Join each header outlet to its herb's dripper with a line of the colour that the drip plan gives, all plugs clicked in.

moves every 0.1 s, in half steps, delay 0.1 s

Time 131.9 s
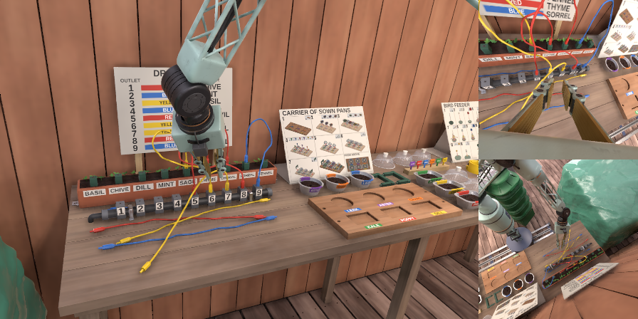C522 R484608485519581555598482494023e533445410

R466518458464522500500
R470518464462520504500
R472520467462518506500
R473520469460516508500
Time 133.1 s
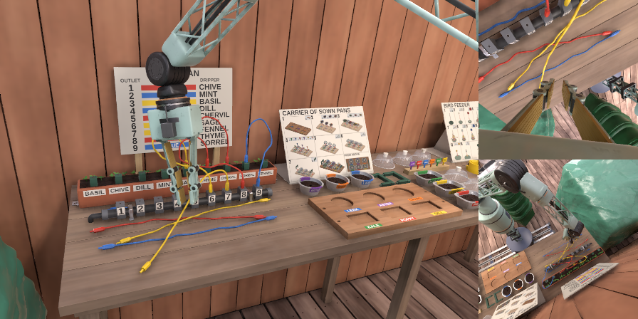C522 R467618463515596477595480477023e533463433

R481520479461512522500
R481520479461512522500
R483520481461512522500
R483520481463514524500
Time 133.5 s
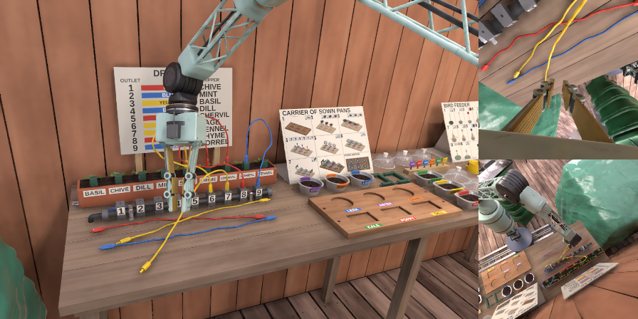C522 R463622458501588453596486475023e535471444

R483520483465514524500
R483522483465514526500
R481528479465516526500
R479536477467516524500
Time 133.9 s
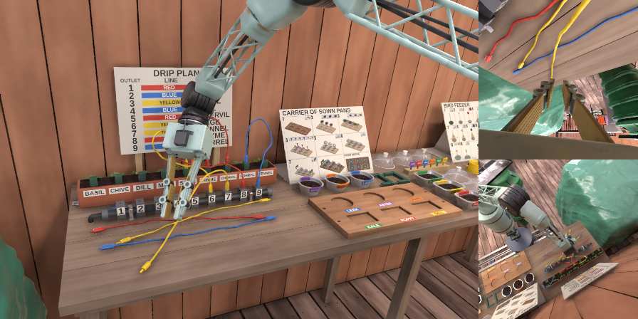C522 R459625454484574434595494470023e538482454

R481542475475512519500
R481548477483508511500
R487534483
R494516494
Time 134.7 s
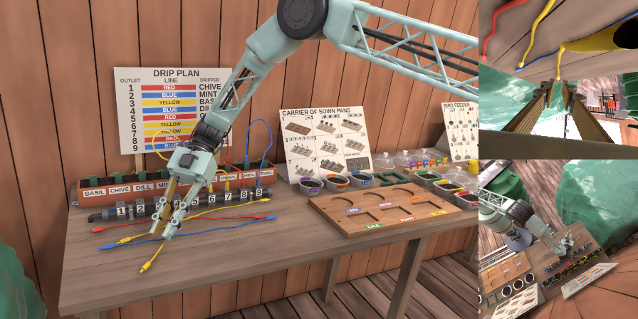C522 R454635448470557424593500463023e537497461

R486508465500498502500
R478514449
R475518443500498500500
R478524449
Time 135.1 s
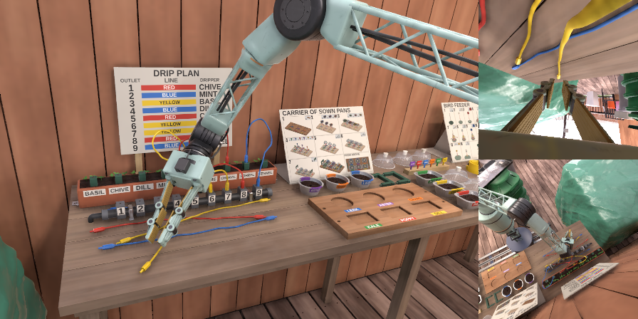C522 R452637442470557423593500464023e534498458

R484534461
R491534480500500500500
R496528492
R498518496
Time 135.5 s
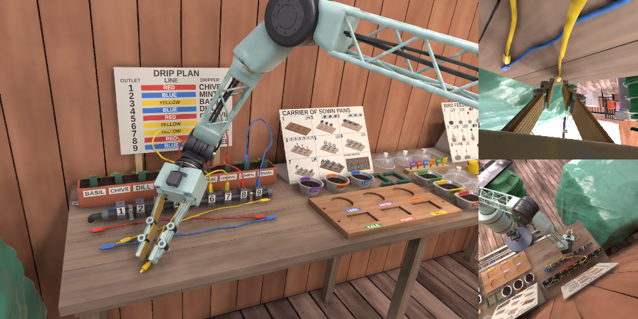C522 R448643433471557423593500464023e530501454

hold
hold
hold
hold
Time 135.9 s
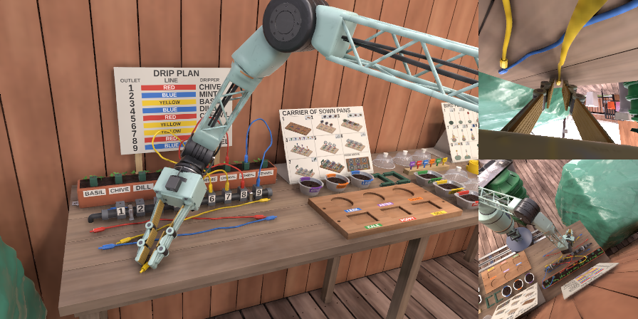C522 R448646433471557423593500464023e529503454

R500500500500500500476
hold
hold
hold
hold
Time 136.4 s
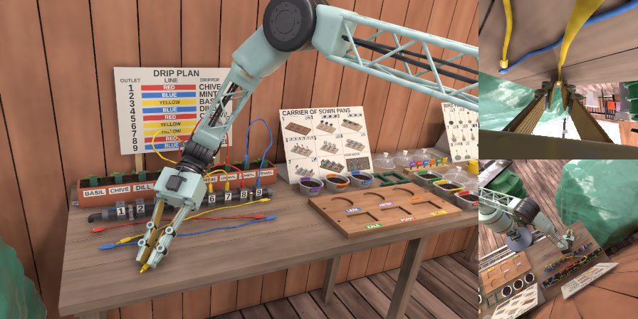C522 R448645433470557423593500464012e529503454

hold
hold
hold
R506476508
R515452519502500498500
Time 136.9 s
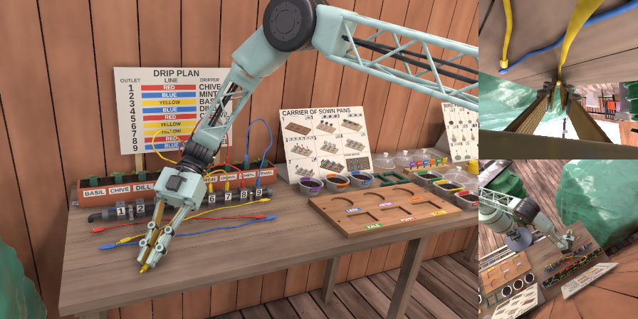C522 R448645433470557423593500464011e529503454

R530436536508498494500
R542440546515494489500
R548454550523490481500
R546468548527486477500
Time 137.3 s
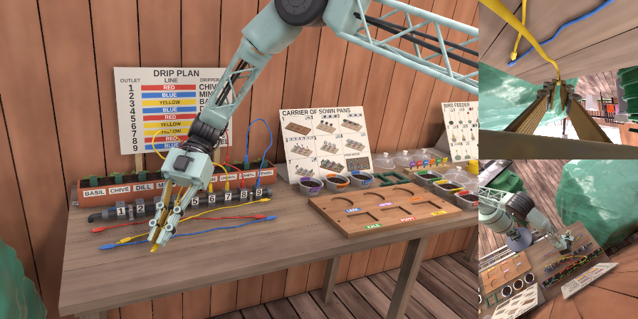C522 R455633441473563427593499465011e534490455

R542480544531484475500
R540486542533484476500
R540488540535486476500
R540488540535488476500
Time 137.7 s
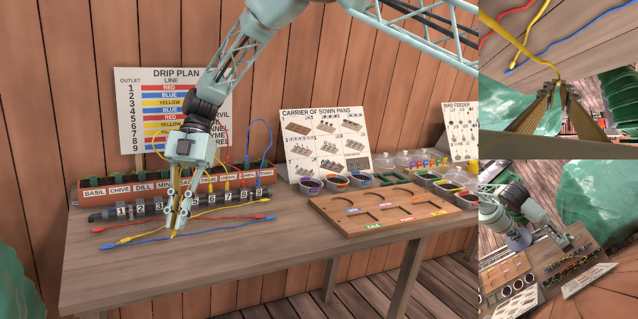C522 R464629450489580440596492472011e537478450

R540488542537488478500
R538488542537486478500
R540486542537488478500
R542486542537488478500
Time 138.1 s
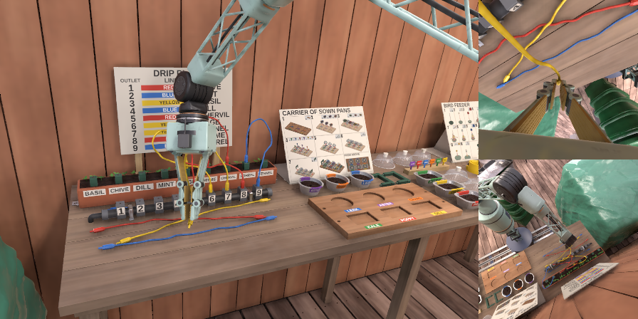C522 R472626459504592460596485476011e537468443

R544486544539488480500
R544486546539486480500
R544486548539486482500
R544484548539486484500
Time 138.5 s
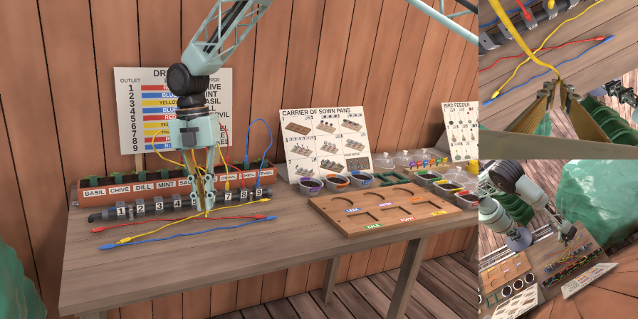C522 R481623468517597484596479479011e537460435

R548484550541484484500
R549482552541484486500
R551482555539484486500
R553480557539482488500
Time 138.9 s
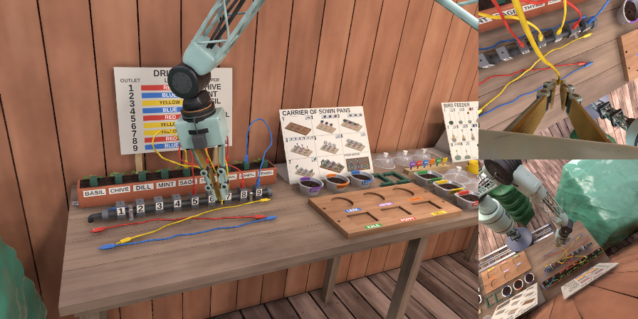C522 R491620479525596511596477483011e537452429

R559478563538480492500
R563478567536478494500
R563476569532478498500
R563478567530478499500
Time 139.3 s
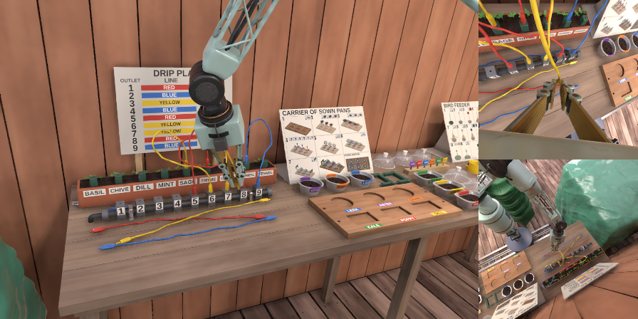C522 R504616492525589537597476491011e541445425

R565476567526480503500
R565476569520482505500
R565478569514482509500
R565480569509484510500
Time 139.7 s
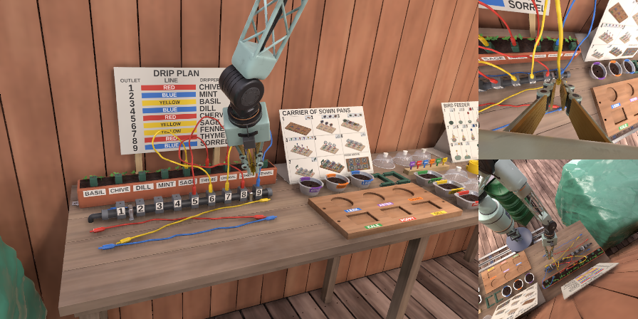C522 R517611507515583553598480502011e549438428

R563482569507486512500
R561488573505488514500
R556496577501488516500
R544512584499488516500
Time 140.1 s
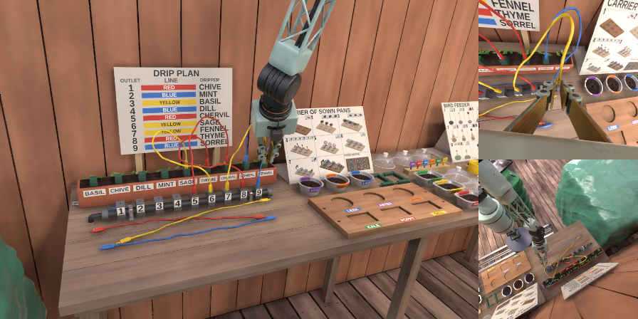C522 R529608522502582558599490511011e563432438

R530528592497488514500
R511536595499492512500
R498530590504496510500
R486516575
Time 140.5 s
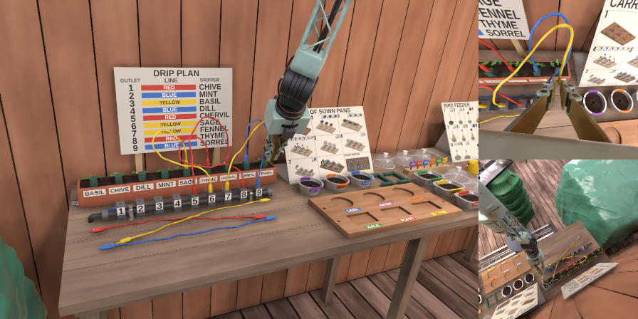C522 R535614540491583556598498518011e574436453

R483506559504500504500
R486500537
hold
hold
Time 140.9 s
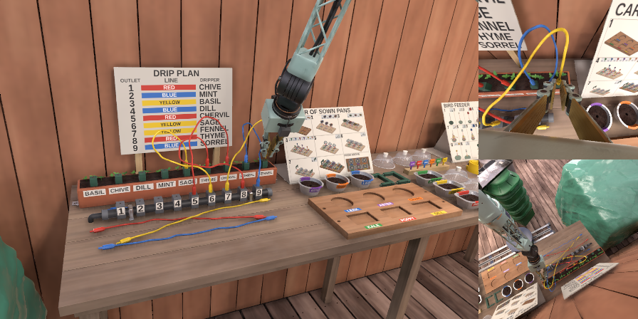C522 R532615551489582556598501518011e575441459

hold
hold
R500508500502500500500
R498514500
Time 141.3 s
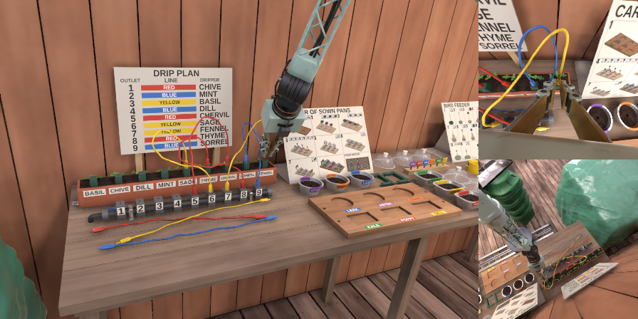C522 R532615551489581557598501518011e575442459

R498514504
R498510506502500500500
R500506508
R498506508
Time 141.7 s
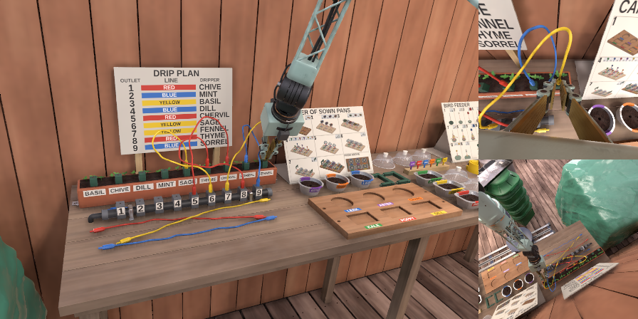C522 R532618552489580558598500518011e573444460

R498506506
R500504504
R500510502
R500516500
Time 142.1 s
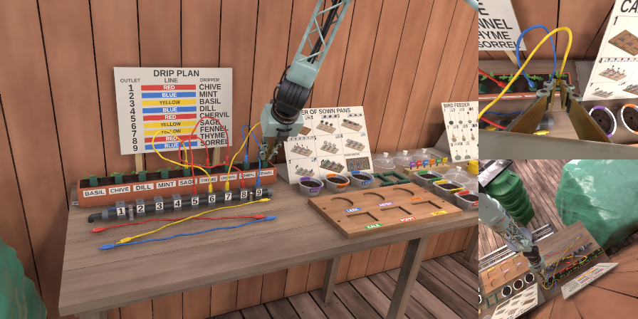C522 R531618553489580559598500518011e573445461

R500526500
R500532500
R500530498
R500522500496500500500
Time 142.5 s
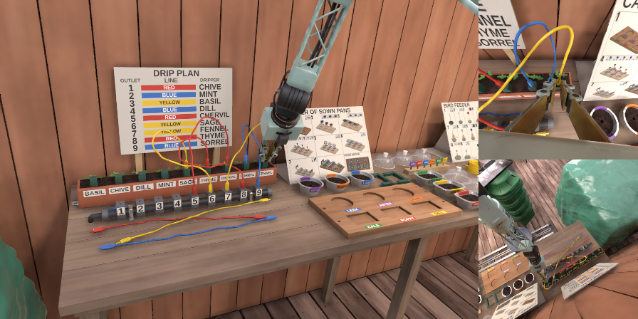C522 R531621553488579560598501518012e572447462

R500508498
R500500498
R500498498
hold
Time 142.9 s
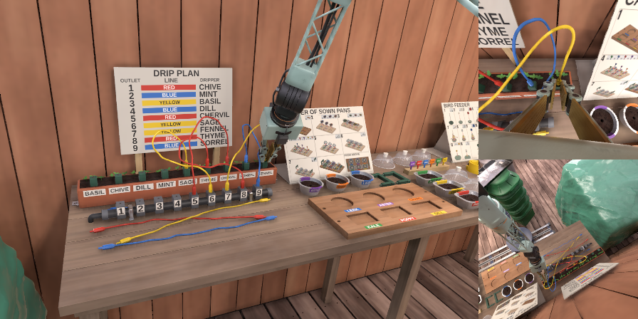C522 R531621553489580558598501518011e572447462

hold
R500498500498502500512
hold
hold
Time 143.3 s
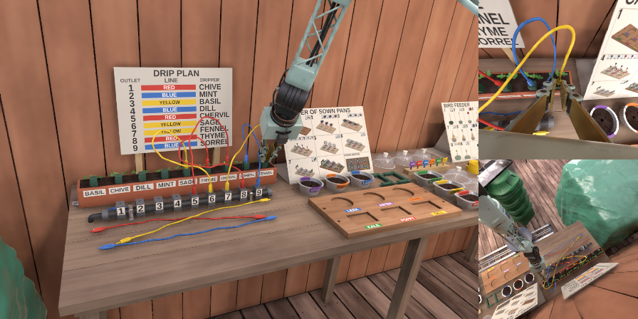C522 R531621553489581558598501517018e573447462

R498500500
R500498498
R503482486
R505462472
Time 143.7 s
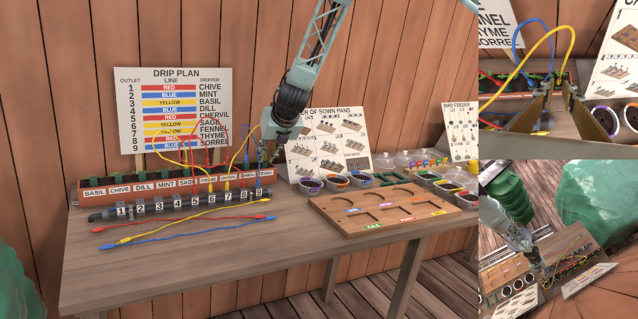C522 R531621552489581558598501518023e573447462

R508448456
R509442444500502498500
R513446431500512498500
R514450419498524500500
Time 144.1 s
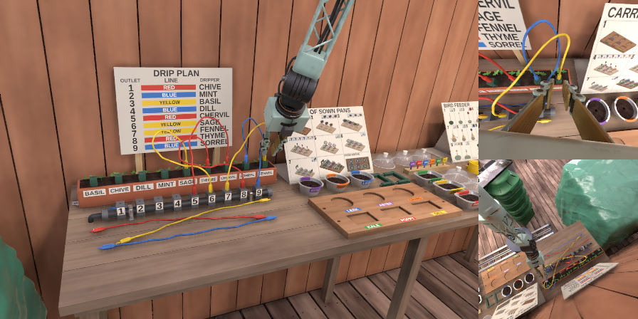C522 R533609542489580559599501517023e575437455

R508460410498530500500
R499468406498532498500
R485476403498532498500
R475482407496532498500
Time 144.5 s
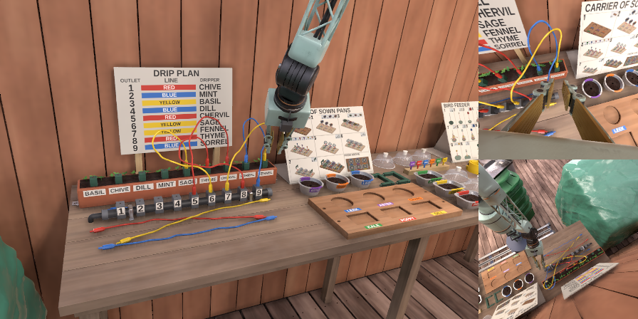C522 R534601524499580560600504497023e572427440

R466490412496530496500
R462494420496526498500
R463496432496518498500
R473496447496510498500
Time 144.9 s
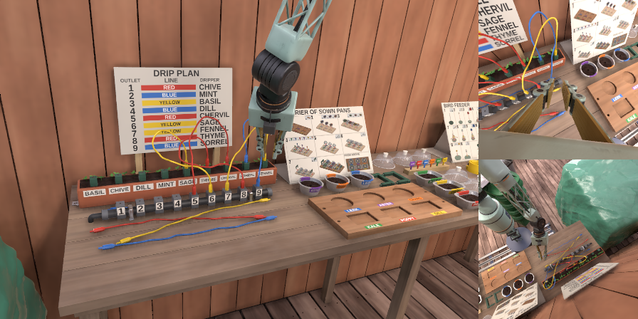C522 R527598506510581558598504478023e562425426

R483500469
hold
hold
hold
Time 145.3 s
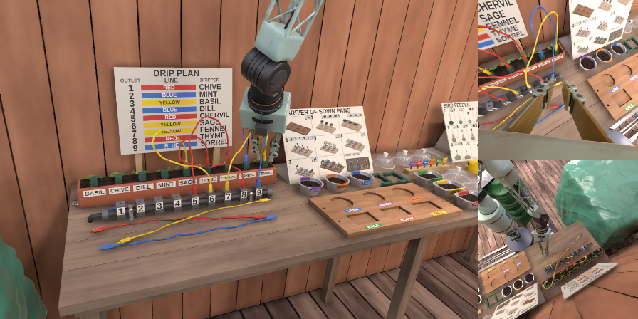C522 R524598501512581557597502476023e559425421

R500498500498500500500
B507500500
R500500500 B519500500
B534501500
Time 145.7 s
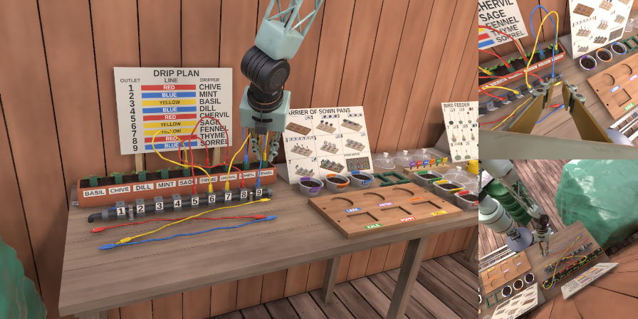C522 R523598500512582556597502476023e559424421

B546501500
B555500500
B558500500
B557501500
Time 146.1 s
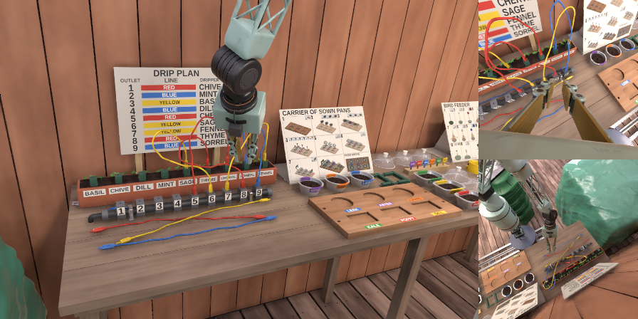C522 R504598493512582556597502476023e542424415

B553501500
B544500500
B532500500
B518500500
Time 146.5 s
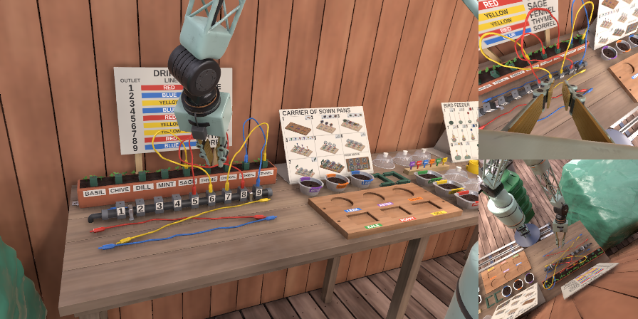C522 R484598486513582556597502475023e521425407

hold
hold
hold
hold
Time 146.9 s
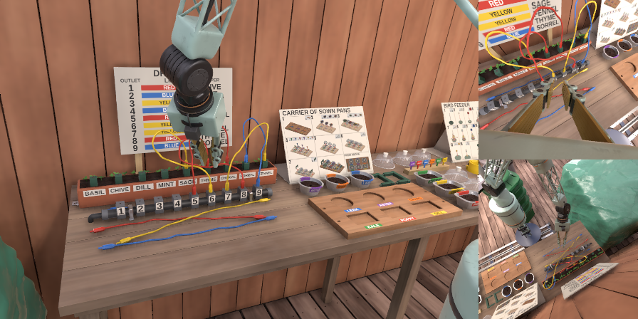C522 R482598485513582556597502475023e516425406

hold
hold
R476500493500502502495
R449502485500504504500
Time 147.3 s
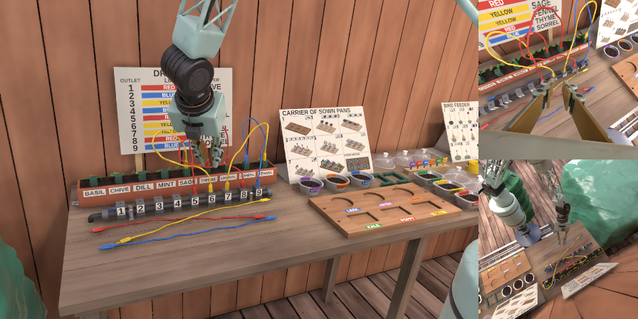C522 R482598485512582556597502475023e517424406

R425502478500514506500
R417502478500524508500
R413504478496532510500
R413504480493532514500
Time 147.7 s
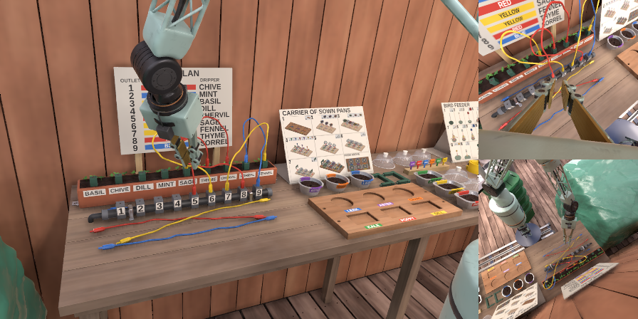C522 R466598480516583554593506463018e510428402

R416506488491532516500
R420510496489532515500
R424514502487530515500
R427516508487530517500
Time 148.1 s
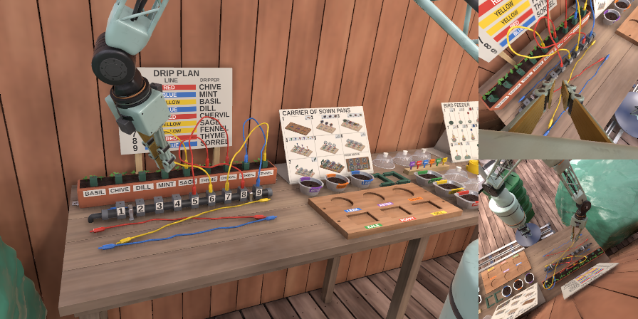C522 R448600478520588543580511441018e501437402

R433516515487530519500
R437520521485528519500
R441522525483528519500
R443522527483528521500
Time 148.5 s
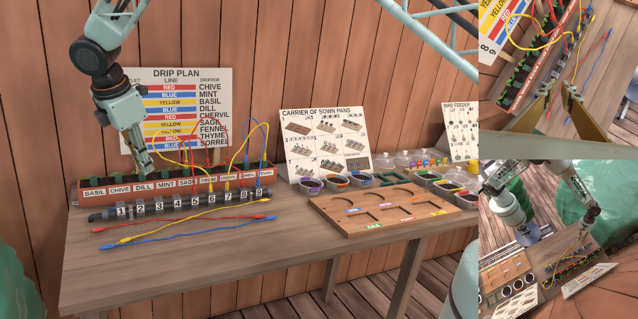C522 R434603480519594530563512423018e496447408

R446524531481526521500
R450528534481526521500
R450530536479524521500
R454532536479524521500
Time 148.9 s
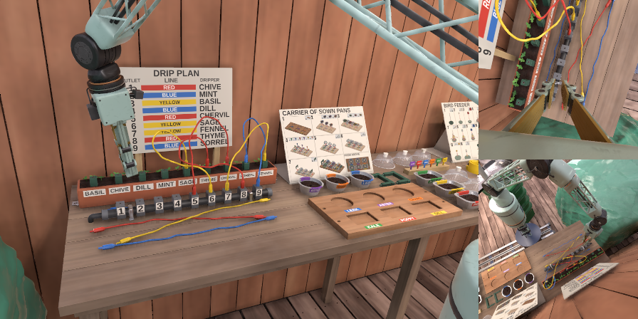C522 R422608486512598513545507411018e494458418

R456540540481520521500
R462548544487516517500
R472550543493508512500
R484542535498504508500
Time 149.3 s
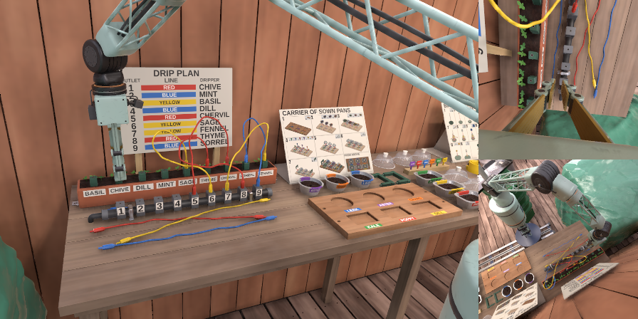C522 R413617493503600500532499405018e493473429

R495526522
hold
hold
hold
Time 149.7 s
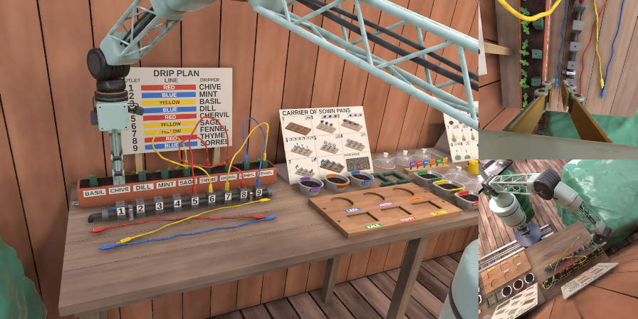C522 R411621497501600499531499405018e492480434

hold
hold
R486510497
R470524493502498500500
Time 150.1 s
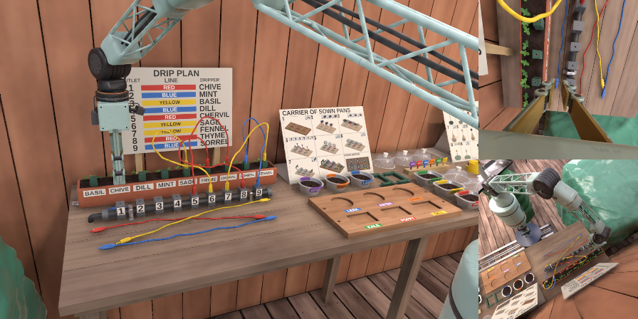C522 R411621497500600500531500405018e493479433

R465534488
R466536490
R476538495
R482546495500500502500
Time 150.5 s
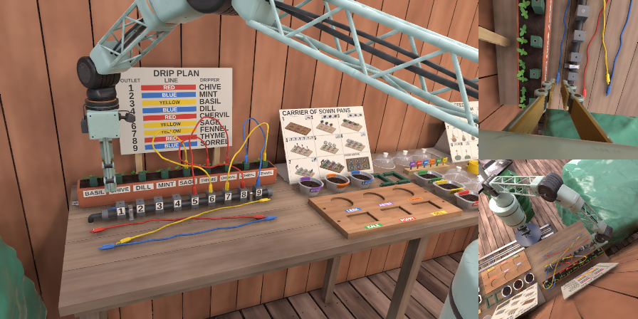C522 R404628495501600500532500405018e488487432

R490548498
R496548500
R500550500
R500546500
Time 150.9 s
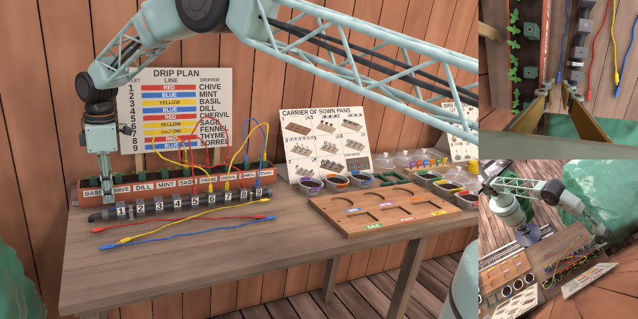C522 R403638494500600500532500405018e486495433

R500540500
R500532500
R500516500
hold
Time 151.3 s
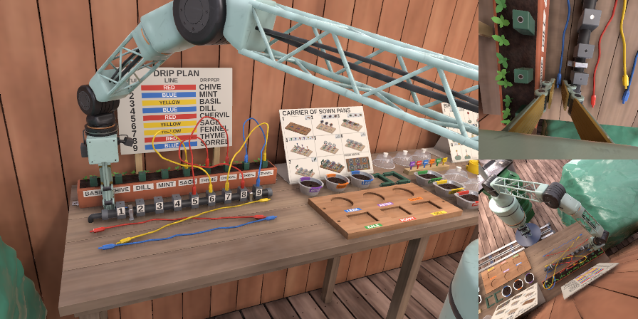C522 R403646494500600500532500405018e485501434

hold
hold
hold
R500500500500500500481
hold
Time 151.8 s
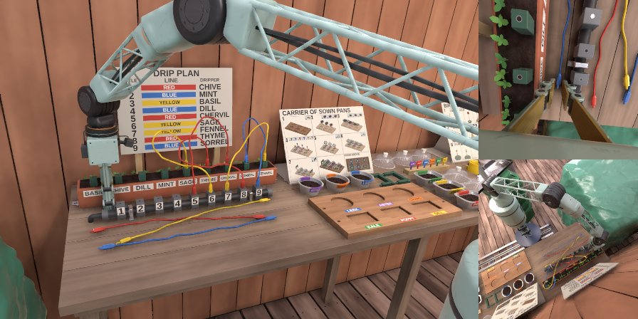C522 R403646494500600500532500405018e485501434

hold
hold
hold
hold
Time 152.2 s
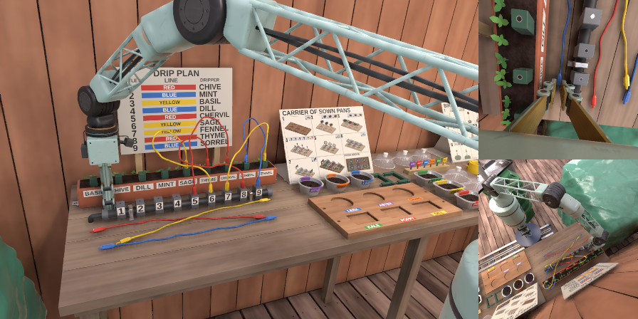C522 R403646494500600500532500405011e485501434

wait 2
R500484500
R500466500
R500444498
R498434498
R498422498
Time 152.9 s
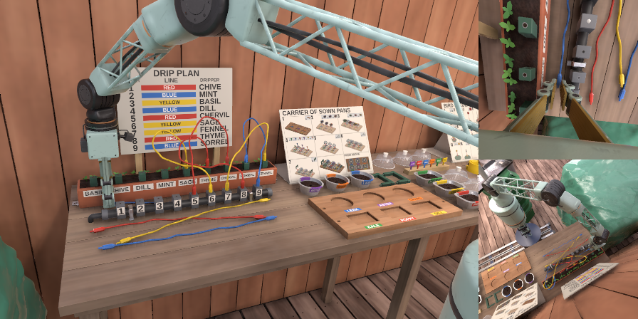C522 R403640494499600501532501405011e486495433

R498410498
R498402498
R498396496
R498396496
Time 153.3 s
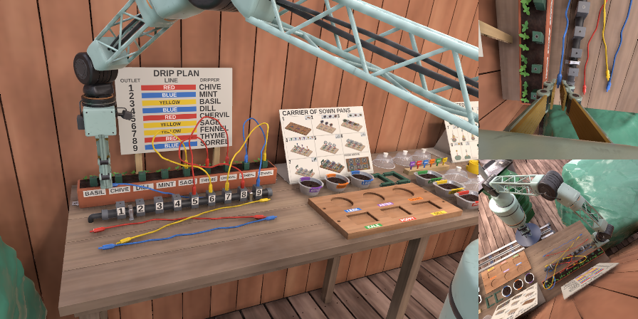C522 R402621494499600501532501405011e488484431

R498396494
R496396494
R494394494
R494396492
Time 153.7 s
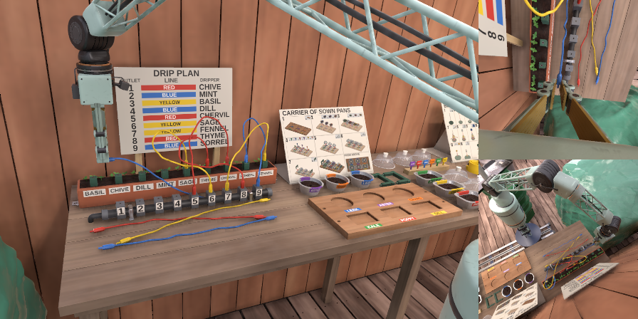C522 R402599493499600501532501405011e492472427

R496396492
R496398492
R496394494
R498396492
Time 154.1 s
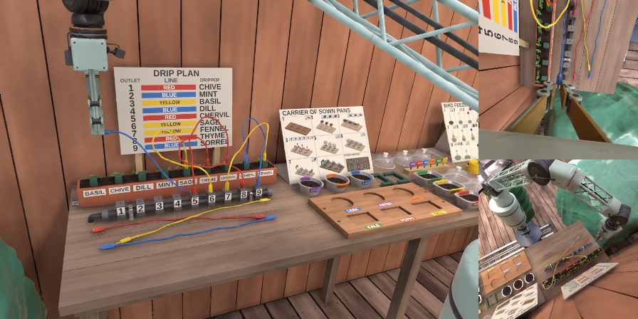C522 R401577491499600501532501405011e495463424

R500396492
R504398492
R508398492
R510396492
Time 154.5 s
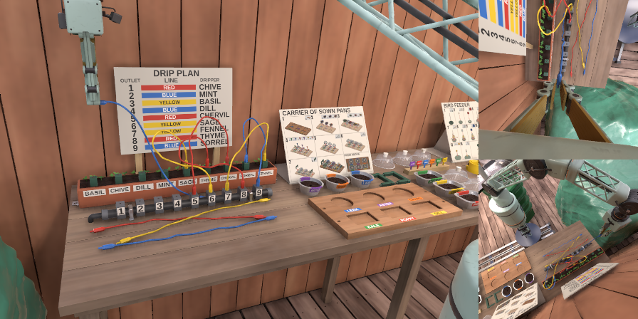C522 R401555489499600501532501405011e498455421

R512396491
R514398491
R516400491
R518402493
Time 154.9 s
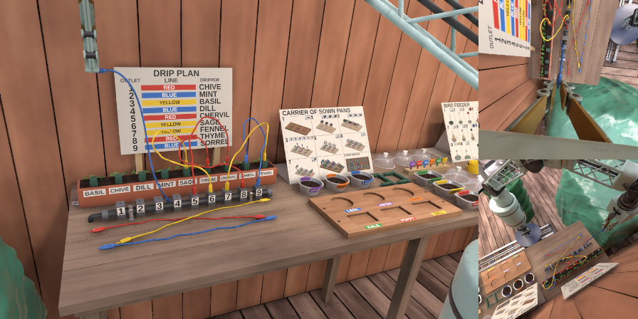C522 R404533487499600501532501405011e501449418

R520404493
R518414493
R514426495
R512440495
